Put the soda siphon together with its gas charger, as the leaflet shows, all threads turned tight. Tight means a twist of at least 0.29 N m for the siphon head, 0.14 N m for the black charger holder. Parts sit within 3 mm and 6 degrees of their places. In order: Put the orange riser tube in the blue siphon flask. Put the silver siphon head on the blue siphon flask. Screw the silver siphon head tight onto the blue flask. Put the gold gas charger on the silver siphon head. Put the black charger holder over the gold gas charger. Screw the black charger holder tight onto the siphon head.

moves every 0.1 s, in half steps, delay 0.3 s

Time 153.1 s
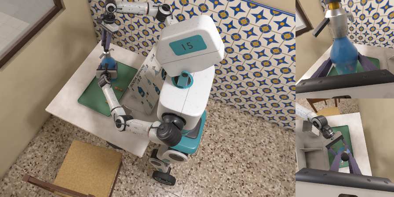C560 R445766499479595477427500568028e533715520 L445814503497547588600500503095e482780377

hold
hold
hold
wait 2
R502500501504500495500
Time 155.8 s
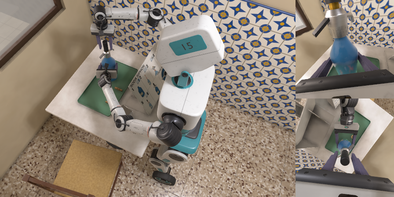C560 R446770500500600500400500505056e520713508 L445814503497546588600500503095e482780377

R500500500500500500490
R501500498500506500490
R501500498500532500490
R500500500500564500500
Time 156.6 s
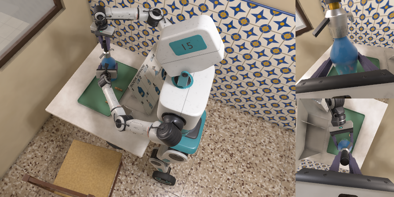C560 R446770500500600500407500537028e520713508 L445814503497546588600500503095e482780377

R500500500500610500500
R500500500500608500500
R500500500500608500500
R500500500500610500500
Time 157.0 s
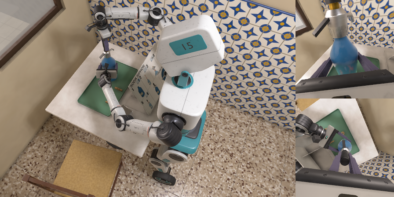C560 R446770500500600500463500593028e520711507 L445814503497547588600500503095e482780377

R499500502500610500500
R499500502500610500500
R499500502500610500500
R500500503500610500500e501486496
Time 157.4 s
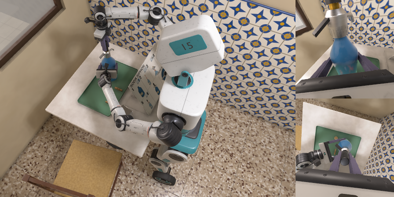C560 R446770500500600500543500590028e520710507 L445814503497547588600500503095e482780377

R500500503500610500500
R502500501500608500500
R502500501500608500500
R500500503500610500500
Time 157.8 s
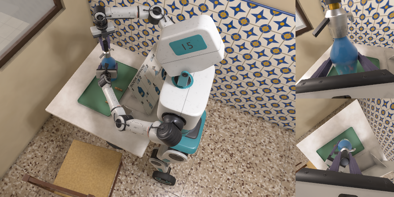C560 R446770500500600500596500529028e521708506 L445814503497547588600500503095e482780377

R502500501500610500500
R502500501500608500500
R502500501500596500500
R502500501500578500500
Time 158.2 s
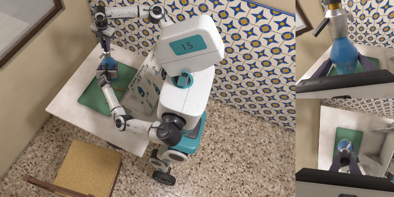C560 R446770500500600500587500450028e521706506 L445814503497547588600500503095e482780377

R502500501500546500500
hold
hold
hold
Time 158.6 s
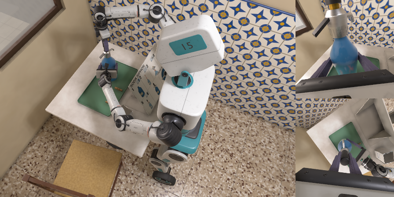C560 R446770500500600500538500408028e521705505 L445814503497547588600500503095e482780377

R502500501500500500516
hold
hold
R502500501500498500500
R500500500500482500500
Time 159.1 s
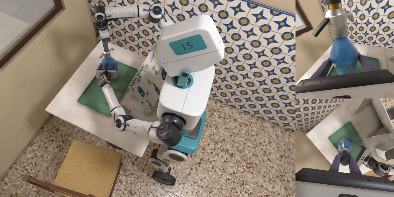C560 R446770500500600500535500406030e521704505 L445814503497547588600500503095e482780377

R500500500500452500500
R501500498500426500500
R500500500500406500500e498502499
R498500499500398500500
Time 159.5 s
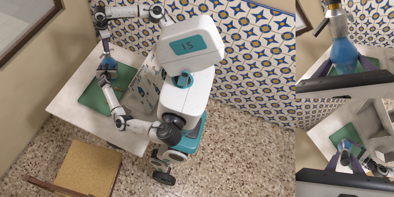C560 R446770500500600500545500411044e521705505 L445814503498547588600500503095e482780377

R498498499500394500500
R500500500500394500500
R502500501500394500500
R502500501500394500500
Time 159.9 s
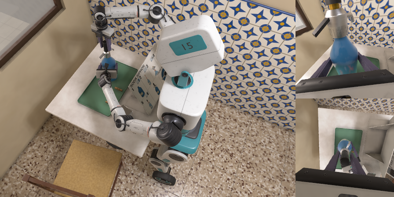C560 R446770500500600500592500461044e521706505 L445814503498546588600500503095e482780377

R500500500500394500500
R500500500500396500500
R500500500500396500500
R501500498499394502500
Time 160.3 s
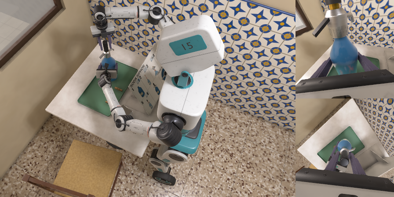C560 R446770500500600500592500539044e520708506 L445814503498547588600500503095e482780377

R500500500499394502500
R500500500500394500500
R500500500500394500500e500500500
R500500500500394500500
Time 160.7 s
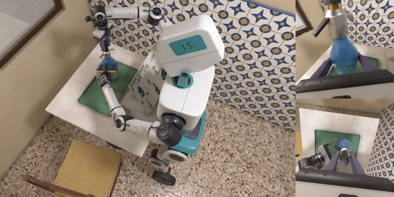C560 R446770500500600500536500593044e520710507 L445814503498547588600500503095e482780377

R500498500500394500500
R500500500500394500500
R500500500499396502500
R500502500500396500500
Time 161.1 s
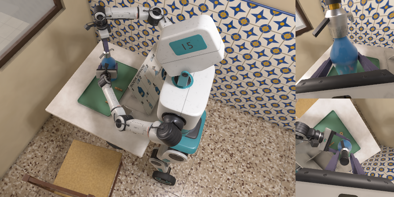C560 R446770500500600500458500591044e520711507 L445814503498547588600500503095e482780377

R500500500500394500500
R500500500500394500500
R501500498500394500500
R501500498500394500500
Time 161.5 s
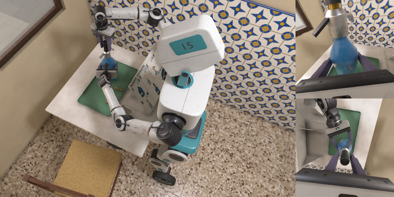C560 R446771500500600500406500534044e520713508 L445814503498547588600500503095e482780377

R500500500500394500500
R500500500500402500500e498498499
R500500500500414500500
R500498500500440500500
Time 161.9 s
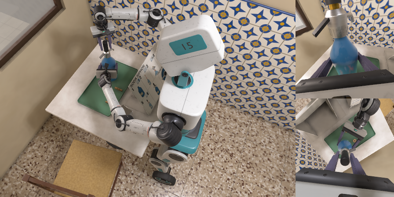C560 R446770500500600500410500456044e520714508 L445814503498547588600500503095e482780377

R500500500500474500500
R500500500500494500500
hold
R500500500500500500460
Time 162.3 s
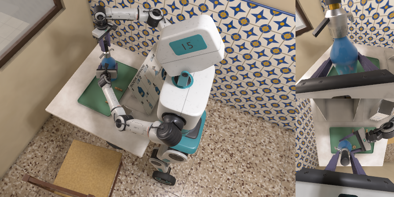C560 R446770500500600500446500416044e520714508 L445814503498547588600500503095e482780377

R500500500500500500460
R500500500500500500460
hold
R500500500500500500472
hold
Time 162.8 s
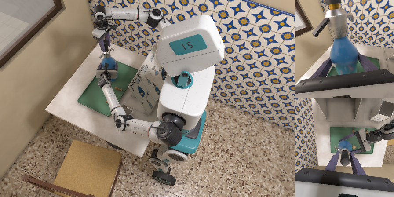C560 R446770500500600500447500415036e520714508 L445814503498547588600500503095e482780377

R502500501500518500500
R502500501500548500500
R502500501500574500500
R502500501500592500500
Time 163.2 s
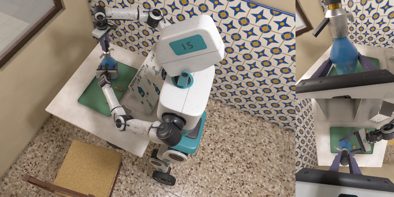C560 R446770500500600500446500416028e520714508 L445814503497546589600500503095e482780377

R502500501500602500500
R502500501501606498500
R502500501501606498500
R502500501500606500500e504486498
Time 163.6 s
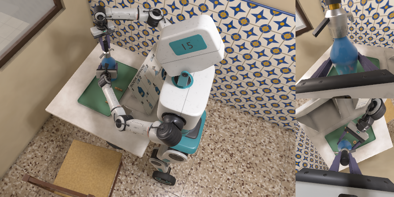C560 R446770500500600500408500460028e520714508 L445814503497546589600500503095e482780377

R502500501500606500500
R502500501501606498500
R500500500501606498500
R502500501500606500500
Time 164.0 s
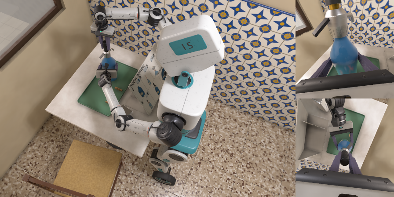C560 R446771500500600500408500538028e520712508 L445814503497547588600500503095e482780377

R502500501500606500500
R502500501498606499500
R500500500498606499500
R500500500500606500500
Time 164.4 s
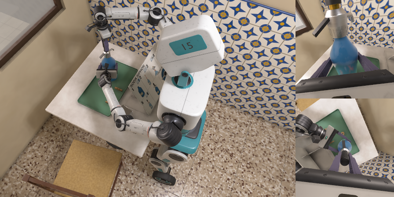C560 R446771500499600500463500593028e520711508 L445814503497547588600500503095e482780377

R500500500500606500500
R502500501498606499500
R502500501498606499500
R500500500500606500500e499488494
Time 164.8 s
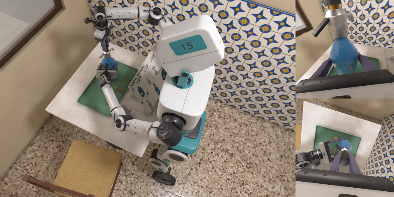C560 R446771500500600500541500591028e521710507 L445814503497546589600500503095e482780377

R500500500500606500500
R500500500500606500500
R500500500500606500500
R500500500500606500500
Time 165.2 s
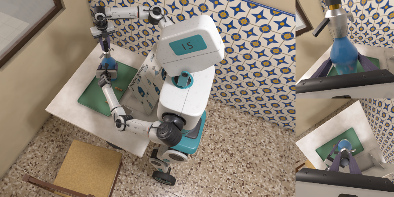C560 R446771500500600500594500534028e521708506 L445814503497546589600500503095e482780377

R500500500500606500500
R500500500500606500500e502486494
R500500500500598500500
R500500500500584500500
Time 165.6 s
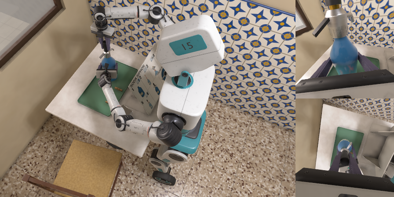C560 R446771500500600500590500456028e521707506 L445814503497546589600500503095e482780377

R502500501500560500500
R500500500500528500500
hold
hold
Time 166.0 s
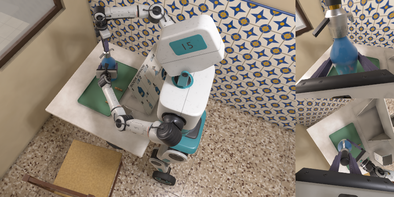C560 R446771500500600500543500409028e521705505 L445814503497546589600500503095e482780377

R502500501500500500516
hold
hold
hold
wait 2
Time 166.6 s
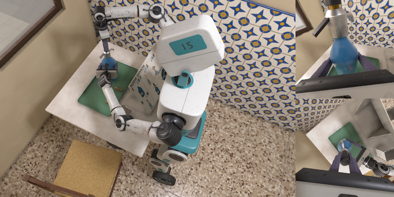C560 R446771500500600500536500407028e521704505 L445814503497546589600500503095e482780377

R498498499500494500500
R498500499500470500500
R500500500500440500500
R500500500500414500500
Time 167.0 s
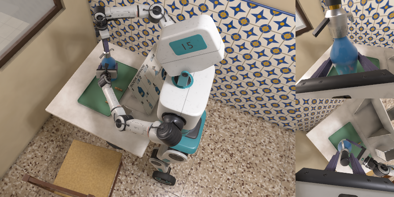C560 R446771500500600500537500407044e521704505 L445814503497546589600500503095e482780377

R500500500499400502500
R500500500499396502500
R500500500500396500500
R501500498500394500500
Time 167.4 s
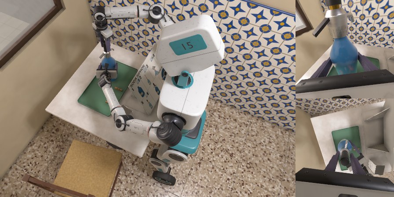C560 R446771500500600500577500436044e521706505 L445814503497546589600500503095e482780377

R501500498500394500500
R500500500502394501500
R499500502502394501500e500502500
R500500500500394500500
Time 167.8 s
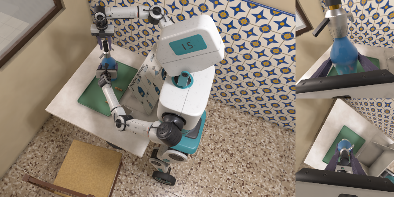C560 R446771500500600500599500510044e521708506 L445814503497546589600500503095e482780377

R500498500500394500500
R500500500500396500500
R500500500500396500500
R500500500500394500500
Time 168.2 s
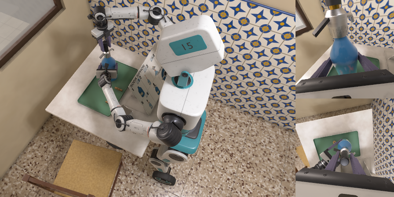C560 R446771500500600500562500579044e520709507 L445814503497546589600500503095e482780377

R500500500500394500500
R501500498498394499500
R500500500500394500500
R500500500500394500500e500500500
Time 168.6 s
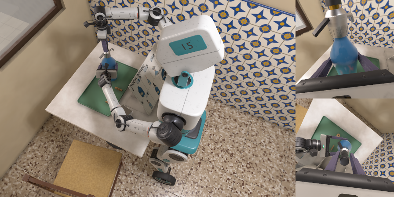C560 R446771500500600500487500599044e520711507 L445814503497546589600500503095e482780377

R500500500500394500500
R498500499500394500500
R500500500500394500500
R500500500500396500500
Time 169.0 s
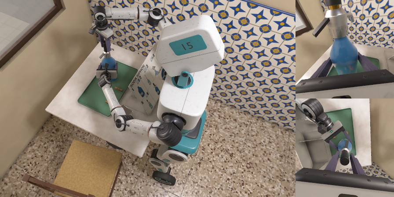C560 R446771500500600500420500560044e520712508 L445814503497546589600500503095e482780377

R501500498500396500500
R500500500500394500500
R500500500500396500500
R500500500500408500500
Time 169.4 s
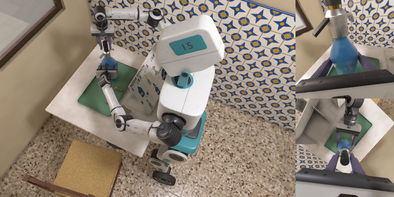C560 R446771500500600500401500485044e520714508 L445814503497546589600500503095e482780377

R500500500500424500500
R500500500500456500500
hold
hold
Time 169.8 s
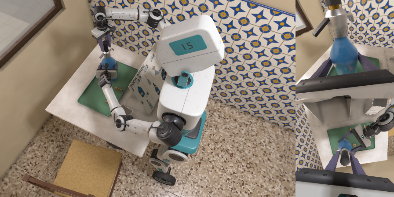C560 R446771500500600500436500423044e520715508 L445814503497546589600500503095e482780377

R500500500500500500460
R500500500500500500460
R500500500500500500460
R500500500500500500464
hold
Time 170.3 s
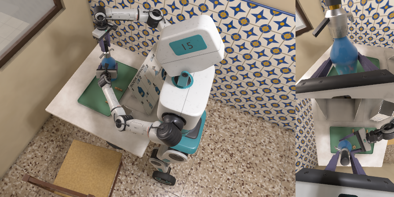C560 R446771500500600500447500415044e520715509 L445814503497546589600500503095e482780377

hold
R502500501500506500500
R502500501500532500500e503490500
R502500501500562500500
R500500500501584498500
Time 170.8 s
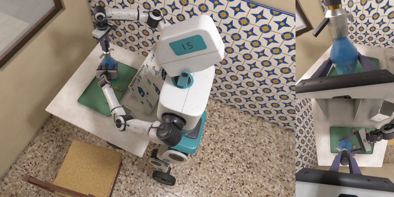C560 R446771500500600500447500415028e520715508 L445814503497546589600500503095e482780377

R500500500501598498500
R502500501500606500500
R502500501500606500500
R502500501500606500500
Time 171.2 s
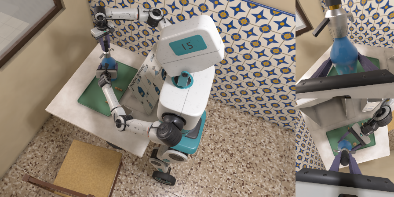C560 R446771500500600500418500443028e520714508 L445814503497546589600500503095e482780377

R500500500500606500500
R500500500500606500500
R500500500500606500500
R500500500500606500500e502488497
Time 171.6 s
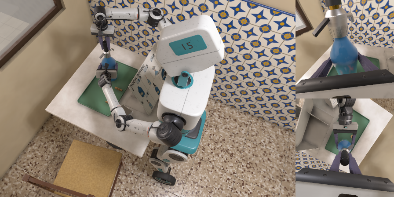C560 R446771500500600500402500519028e520713508 L445814503497546589600500503095e482780377

R500500500500606500500
R500500500500606500500
R500500500500606500500
R500500500500606500500
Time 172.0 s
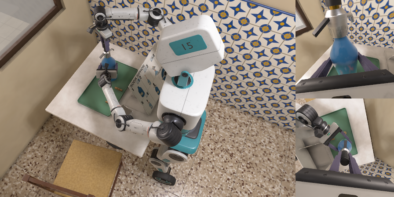C560 R446771500500600500445500584028e520712508 L445814503497546589600500503095e482780377

R500500500500606500500
R500500500500606500500
R500500500500606500500
R500500500500606500500
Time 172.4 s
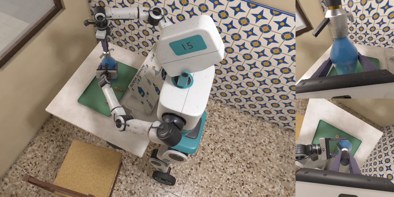C560 R446771500500600500522500598028e520710507 L445814503497546589600500503095e482780377

R500500500500606500500e504486495
R502500501500606500500
R500500500500604500500
R500500500500604500500
